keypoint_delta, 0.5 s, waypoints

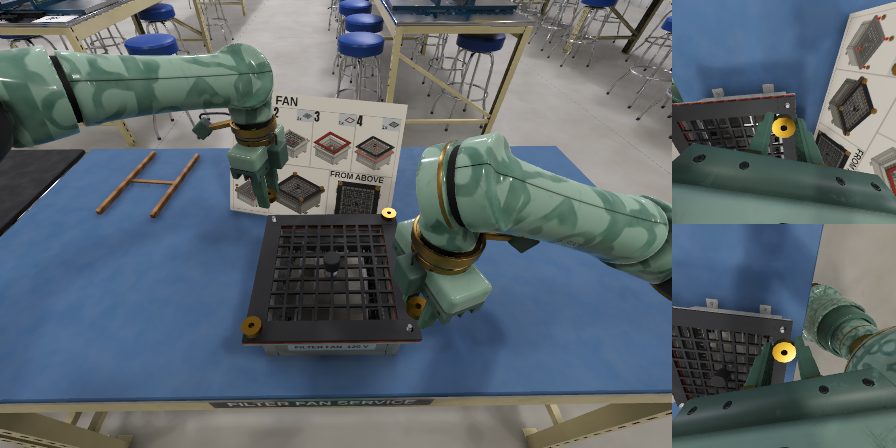R 112 365 196, 1 100 0, 35 0 -94, 29. L -128 365 428, -1 100 0, 30 0 95, 29. Base. Head 0 46. Camera 551, 0 72 69, 100 0 0

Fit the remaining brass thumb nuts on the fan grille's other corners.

R501523503511500472491500527 L498523505492500471509500527 B500500500
